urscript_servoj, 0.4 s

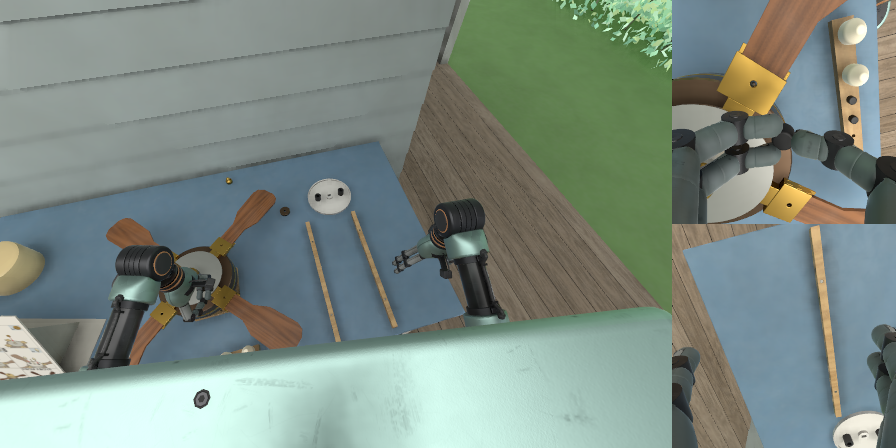R joints -9 10 119 10 -109 -85, 358 -270 247, 0 0 -100, 0 100 0, 126, tips 0 -75 146, 12 74 147, -12 74 147. L joints -14 26 111 29 -99 3, 328 325 203, -8 -6 -99, -99 11 7, 6, tips 0 14 129, 12 -9 131, -12 -9 131. Torso joints 932. Base. Camera 118 -7 917, 50 -5 -87, -10 -99 0
servoj([-0.1568, 0.1696, 2.0712, 0.1773, -1.9079, -1.4851]) # right
rq_move(0) # right
set_thumb([0.000, -0.075, 0.146]) # right
set_index([0.012, 0.074, 0.147]) # right
set_middle([-0.012, 0.074, 0.147]) # right
servoj([-0.2381, 0.4470, 1.9393, 0.5083, -1.7351, 0.0563]) # left
rq_move(244) # left
set_thumb([0.000, 0.014, 0.129]) # left
set_index([0.012, -0.009, 0.131]) # left
set_middle([-0.012, -0.009, 0.131]) # left
set_torso([0.932])
set_base([0.000, 0.000, 0.0000])

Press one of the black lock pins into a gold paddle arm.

servoj([0.0518, 0.2862, 1.6869, 0.3650, -1.6971, 0.0122]) # left
rq_move(255) # left
set_thumb([0.000, 0.008, 0.127]) # left
set_index([0.012, -0.003, 0.127]) # left
set_middle([-0.012, -0.003, 0.128]) # left
set_base([0.000, 0.000, 0.0001])
